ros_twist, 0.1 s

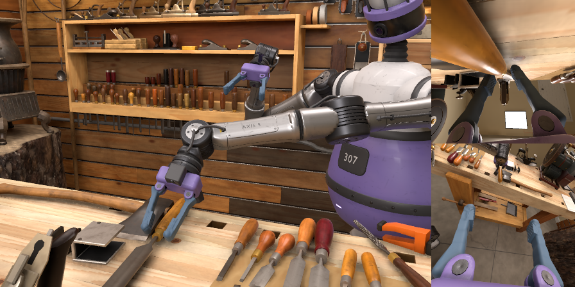R 410 -217 227, 66 55 -51, 68 -72 11, 100. L 792 191 28, 57 47 -68, -74 66 -16, 30. Camera 970 898 373, -38 -90 -24, -92 39 0

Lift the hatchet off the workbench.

right_twist: {linear: {x: 0.000, y: 0.000, z: 0.000}, angular: {x: 0.00, y: 0.00, z: 0.00}}
right_gripper: {position: 0.100}
left_twist: {linear: {x: -0.011, y: 0.010, z: -0.011}, angular: {x: 0.03, y: 0.08, z: -0.04}}
left_gripper: {position: 0.030}
